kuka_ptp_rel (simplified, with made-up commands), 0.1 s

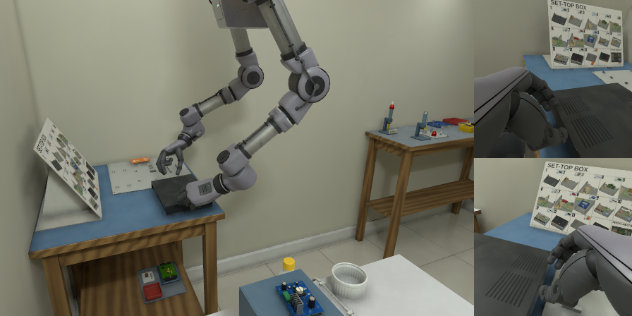R joints -25 8 88 78 -38 -56, 257 -157 57, 4 53 -85, 95 24 20, 36, tips 15 21 125, 23 72 125, 5 72 125, -11 40 66, -27 37 59. L joints -38 -1 88 104 -21 -68, 183 90 55, 25 -63 -73, -96 -26 -10, 37, tips 15 -21 124, 23 -73 126, 5 -73 125, -11 -40 66, -27 -38 59. Torso joints 719. Base. Camera 188 1105 566, -14 -93 -34, -99 15 1

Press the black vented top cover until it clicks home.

R: PTP_REL {A1 0.13, A2 0.24, A3 -0.58, A4 1.52, A5 0.65, A6 -0.32}
L: PTP_REL {A1 0.03, A2 0.36, A3 -0.82, A4 4.37, A5 0.82, A6 -1.93}
L: GRIP(36.6)
